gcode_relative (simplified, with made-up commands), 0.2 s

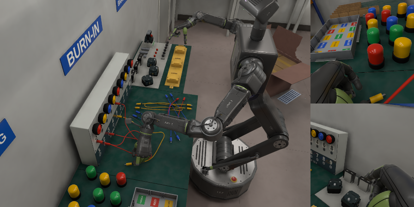R 447 -325 235, 13 55 -83, 92 25 31, 72, tips 15 -12 123, 16 105 124, 6 44 75, -10 40 66, -21 39 60. L 534 544 34, 40 16 -90, 36 -93 0, 10, tips 18 -29 106, 18 -65 108, 7 -43 74, -10 -41 66, -21 -39 59. Base. Camera 300 1200 1030, 14 -73 -67, -98 -20 1

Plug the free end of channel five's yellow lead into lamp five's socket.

T1 G91 G1 X0.0 Y0.0 Z0.0 A0.0 B0.0 C0.0 S71.9
T2 G91 G1 X0.0 Y-0.1 Z-3.2 A0.0 B0.0 C0.0 S10.0
